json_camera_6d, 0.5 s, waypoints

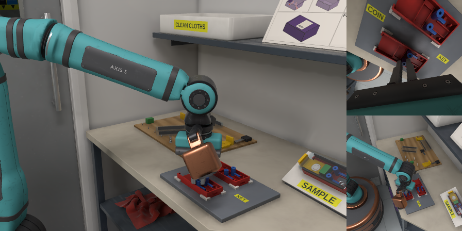R 65 163 914, 1 95 31, 98 5 -19, 12. Camera 482, -2 -95 -31
{"arm": {"position": [0.065, 0.163, 0.914], "rotation": [0.196, -0.304, 0.932, 0.980, 0.049, -0.190], "gripper": 0.012}}

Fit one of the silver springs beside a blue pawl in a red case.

{"arm": {"position": [0.065, 0.161, 0.913], "rotation": [0.194, -0.306, 0.932, 0.981, 0.049, -0.188], "gripper": 0.027}}
